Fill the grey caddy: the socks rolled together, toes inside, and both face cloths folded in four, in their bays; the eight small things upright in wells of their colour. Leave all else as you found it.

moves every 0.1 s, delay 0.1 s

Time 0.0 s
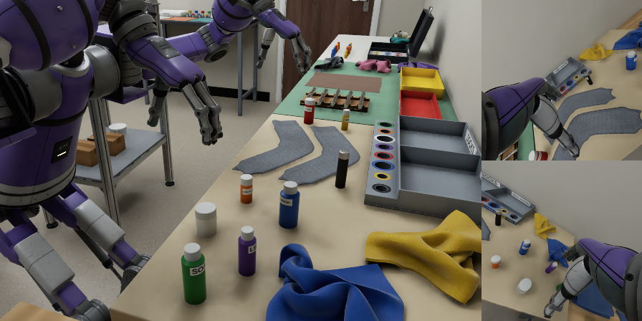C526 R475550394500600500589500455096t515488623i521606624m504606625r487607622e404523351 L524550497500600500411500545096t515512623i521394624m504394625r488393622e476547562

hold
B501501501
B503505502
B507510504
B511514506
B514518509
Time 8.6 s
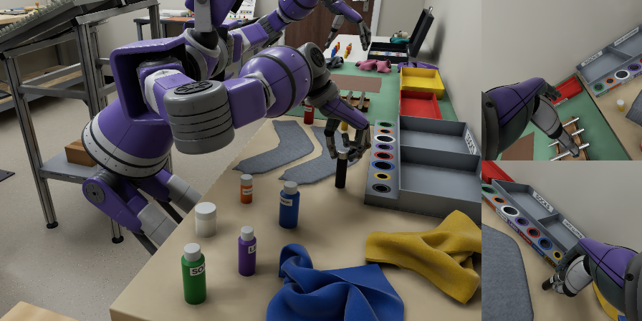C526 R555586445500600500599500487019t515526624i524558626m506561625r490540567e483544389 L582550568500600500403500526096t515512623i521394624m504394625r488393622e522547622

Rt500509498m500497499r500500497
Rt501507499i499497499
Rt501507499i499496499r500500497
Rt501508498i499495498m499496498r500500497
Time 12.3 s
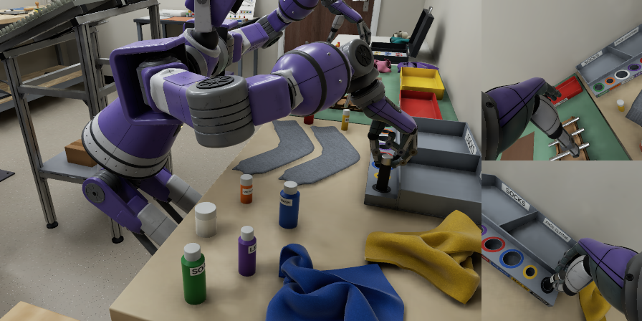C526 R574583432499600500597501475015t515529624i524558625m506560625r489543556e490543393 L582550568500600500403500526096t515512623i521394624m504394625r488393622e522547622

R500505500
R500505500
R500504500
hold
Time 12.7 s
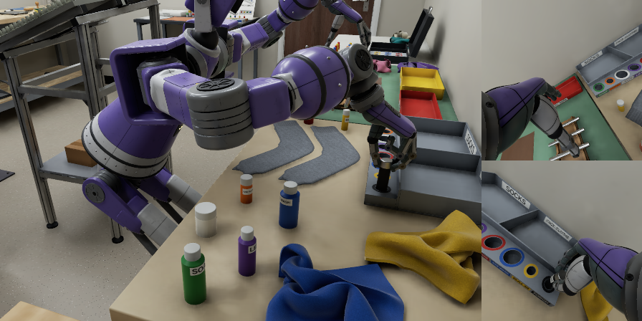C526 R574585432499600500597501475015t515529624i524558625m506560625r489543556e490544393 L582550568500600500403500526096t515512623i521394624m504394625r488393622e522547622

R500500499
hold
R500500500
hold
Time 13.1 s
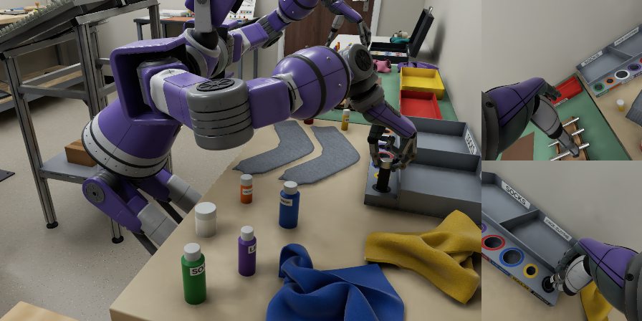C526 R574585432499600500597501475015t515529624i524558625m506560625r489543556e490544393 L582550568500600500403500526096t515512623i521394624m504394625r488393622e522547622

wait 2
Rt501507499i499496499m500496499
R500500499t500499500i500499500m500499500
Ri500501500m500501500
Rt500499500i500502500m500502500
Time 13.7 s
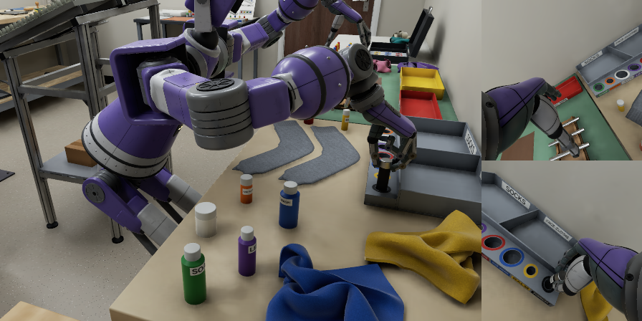C526 R574585432499600500597501475018t515527625i524558625m506560625r489543556e490544393 L582550568500600500403500526096t515512623i521394624m504394625r488393622e522547622

Rt500499500i500503500m500503500
Rt500498500i500503500m500503500
Rt500493500i500511500m500509500r500499504
Ri500512500m500510500r501498506
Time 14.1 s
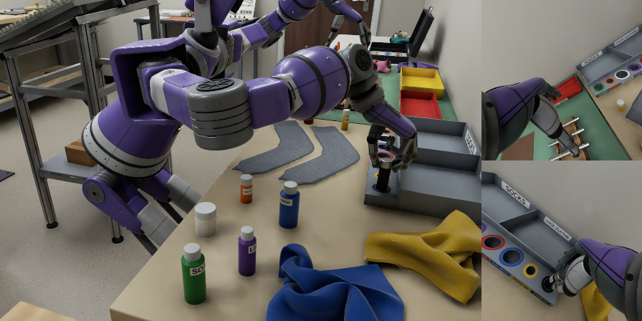C526 R574585431499600500597501475023t515525625i524562625m506564625r489543556e490544393 L582550568500600500403500526096t515512623i521394624m504394625r488393622e522547622

Rt500496500r501498507
Rr500499505
Rr500500504
hold
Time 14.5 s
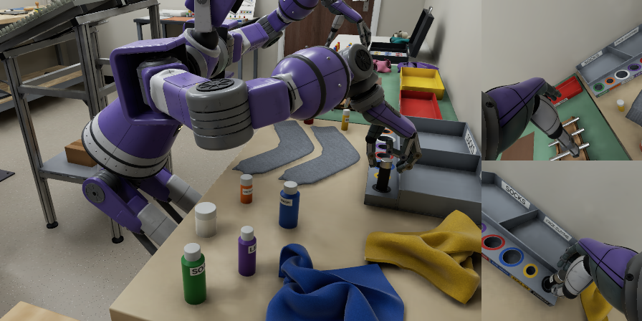C526 R574585431499600500597501475038t515520625i524573625m506573625r490540564e490544393 L582550568500600500403500526096t515512623i521394624m504394625r488393622e522547622

hold
Rr500500501
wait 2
R500496500t500497500i500504500m500504500
R500491500
R500485501t500497500
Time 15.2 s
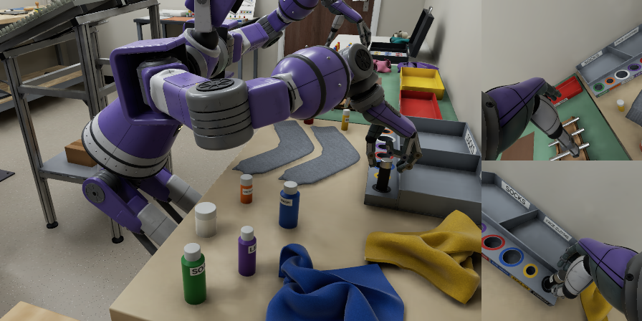C526 R574584431499600500597501475042t515518625i524576625m506575625r490541566e490543393 L582550568500600500403500526096t515512623i521394624m504394625r488393622e522547622

R499480500
R495475498
R489474496500499500500
R478479490500498500500
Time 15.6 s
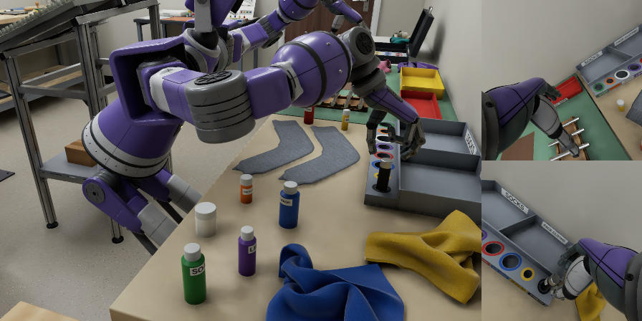C526 R573576431499600500597501475046t515517625i524577625m506577625r490541566e490541393 L582550568500600500403500526096t515512623i521394624m504394625r488393622e522547622

R468489486500497500500
R463495484500497500500
R462499483500497500500
R462500483500496500500
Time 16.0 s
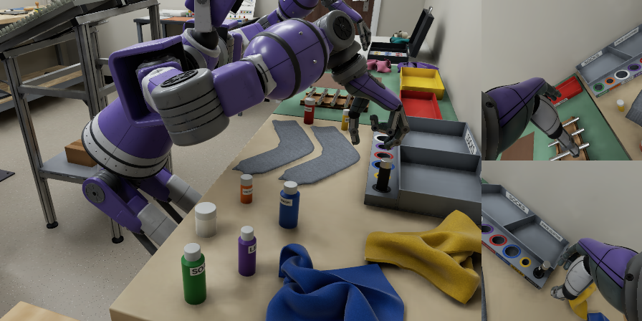C526 R561570426499600499598500478046t515516625i524577625m506577625r490541566e478541388 L582550568500600500403500526096t515512623i521394624m504394625r488393622e522547622

R461500483500496501500
R461499483501497501500
R462499483501497501500
R462500483500496500500
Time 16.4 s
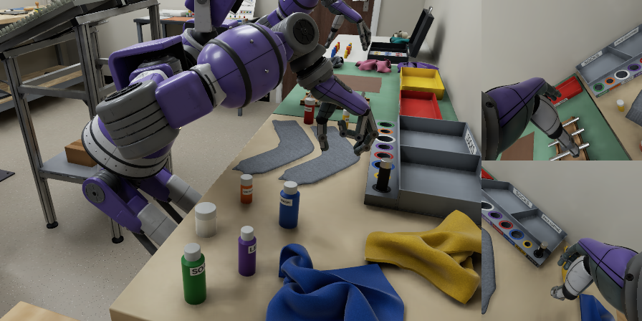C526 R542569417500600500599500484046t515516625i524577625m506577625r490541566e453545384 L582550568500600500403500526096t515512623i521394624m504394625r488393622e522547622

R462501484500496500500
R464507485500497501500
R468514486500497501500
R480522491
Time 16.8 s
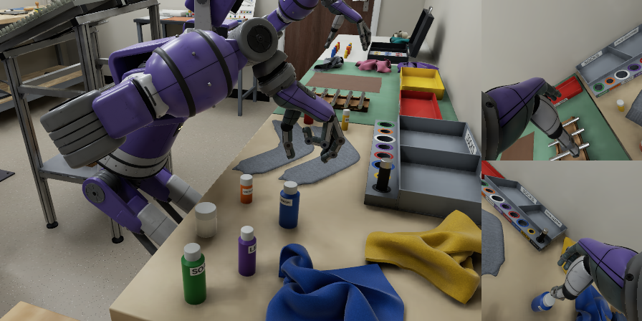C526 R525572411500600499599500490046t515516625i524577625m506577625r490541566e433549387 L582550568500600500403500526096t515512623i521394624m504394625r488393622e522547622

R491527496e481509506 Le500499500
R497526498
R500519499
R500513500
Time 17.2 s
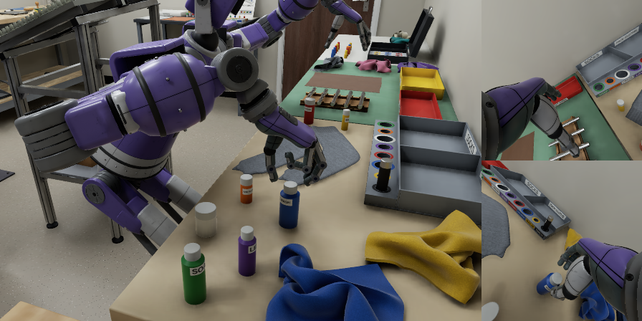C526 R521582409499600500600500491046t515516625i524577625m506577625r490541566e427552389 L582550568500600500403500526096t515512623i521394624m504394625r488393622e522547622

R500509500
hold
R500501500
hold
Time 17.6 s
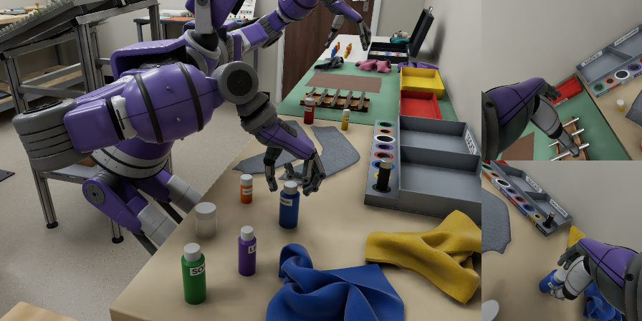C526 R521585409500600500600500491046t515516625i524577625m506577625r490541566e427552389 L582550568500600500403500526096t515512623i521394624m504394625r488393622e522547622

hold
Rt500507500i500495500m500495500
hold
Ri500495500m500495500
Rt500505500i500495500m500495500
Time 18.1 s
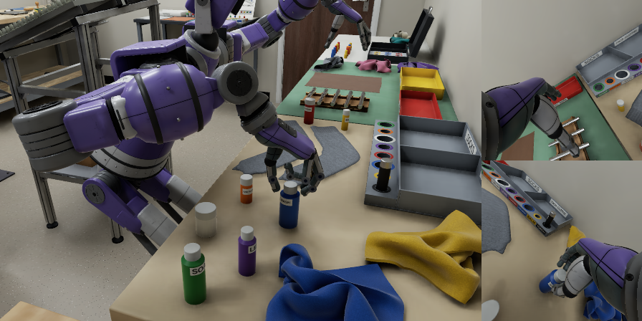C526 R521585409500600500600500491036t515522625i524573625m506572625r490541566e427552390 L582550568500600500403500526096t515512623i521394624m504394625r488393622e522547622

Rt500505500i500495500m500495500
Rt500505500i500494500m500495500
Rt500505500i500494500m500495500
Rt500505500i500494500m500495500
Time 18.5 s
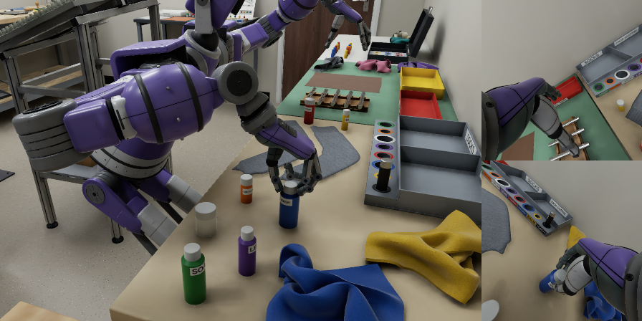C526 R521585409500600500600500491024t515528625i524566626m506566625r490541566e427552390 L582550568500600500403500526096t515512623i521394624m504394625r488393622e522547622

Rt500500499i500494500m501500500
Rt500504499i499498499m500498499
Rt501511497i499496498m500496498r500500498
Rt502516496i499495498m500494498r500500497
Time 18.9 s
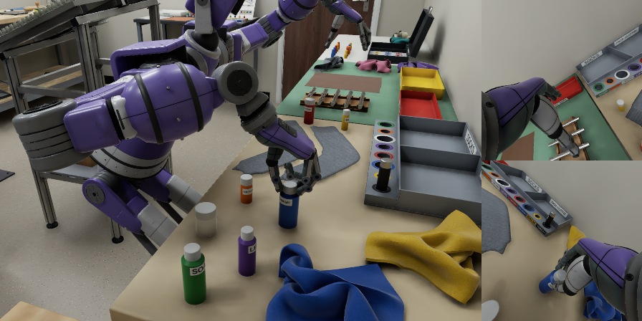C526 R521585409500600500600500491020t515528625i524563625m506565625r490541566e427552390 L582550568500600500403500526096t515512623i521394624m504394625r488393622e522547622

Rt502514496r500500497
Rr500500497
Rr500500497
Ri498493498m499493498r500500497
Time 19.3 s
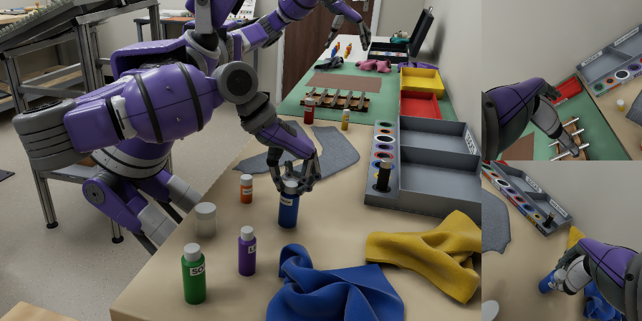C526 R521585409500600499600500491019t515530624i524563625m507565625r490541562e427552390 L582550568500600500403500526096t515512623i521394624m504394625r488393622e522547622

hold
R500498500t501513496m500493497r500501497
R500494500
R500488500r500501498
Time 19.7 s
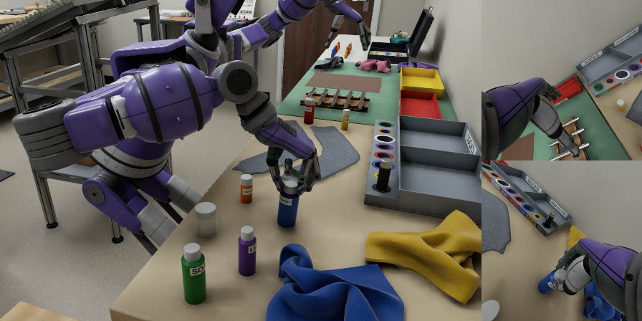C526 R521584409499600500600500491019t515530624i524563625m506564625r490541558e427552389 L582550568500600500403500526096t515512623i521394624m504394625r488393622e522547622

R501482500r500501498
R504477504
R510476510t501516495i499491497m499492497r500501499
R516481518t501517495
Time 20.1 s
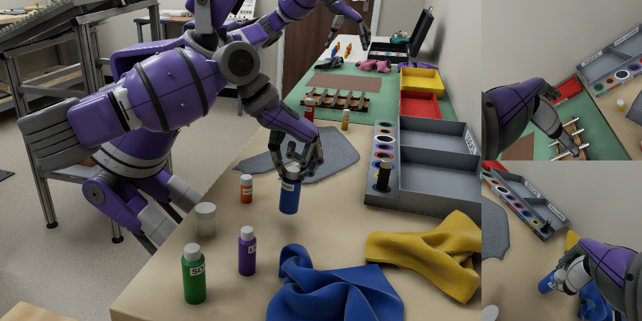C526 R522576410500600500600500491019t515530624i524563625m506564625r490542556e430551388 L582550568500600500403500526096t515512623i521394624m504394625r488393622e522547622

R522492524
R525498527500501500500e538490494
R526500528e538488496 Le501501501
R525500527
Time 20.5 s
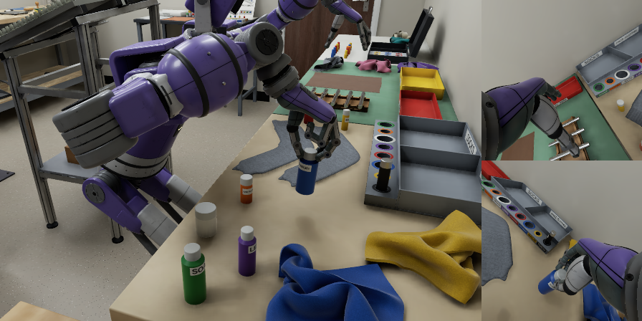C526 R532573421499600500599501490018t515530624i524563625m506564625r490543556e445547385 L582550568500600500403500526096t515512623i521394624m504394625r488393622e522547622

R525500527
R525500528501501499500
R525499528
R525499527
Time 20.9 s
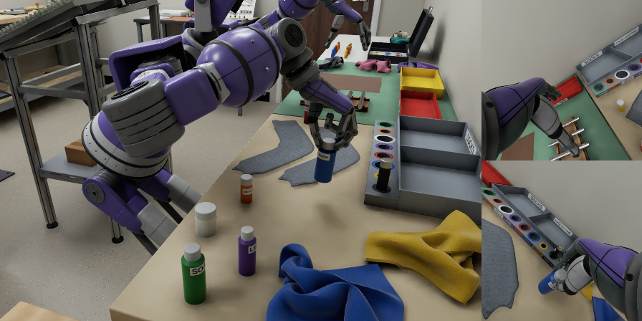C526 R545573435500600500599500489018t515530624i524563625m506564625r490543556e468542386 L582550568500600500403500526096t515512623i521394624m504394625r488393622e522548622

R525500526e538489511
R527500527500501500500
R527499526
R528500525
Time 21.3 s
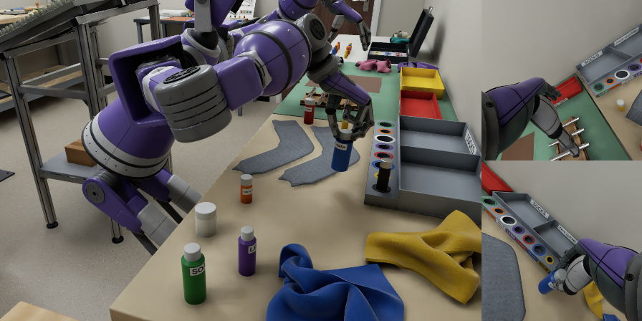C526 R557573446499600500599501488018t515530624i524563625m506564625r490543556e485538391 L582550568500600500403500526096t515512623i521394624m504394625r488393622e522548622

R530499522500501499500
R532499520
R534499517500501499500
R533500513500502500500
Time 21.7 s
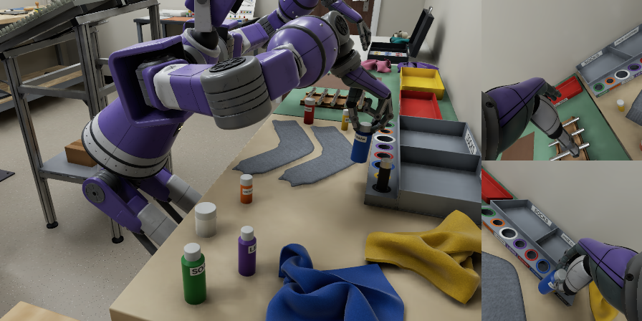C526 R571573455500600500599500487018t515530624i524563625m506564625r490543556e500537399 L582550568500600500403500526096t515512623i521394624m504394625r488393622e522548622

R532500510
R527503507500501499500
R518508504
R509511502
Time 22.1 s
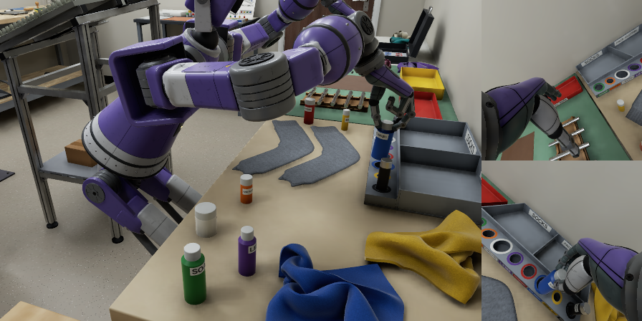C526 R582574458499600500599501485018t515530624i524563625m506564625r490543556e508538406 L582550568500600500403500526096t515512623i521394624m504394625r488393622e522548622

R503510501
R500506500
R500502500
hold
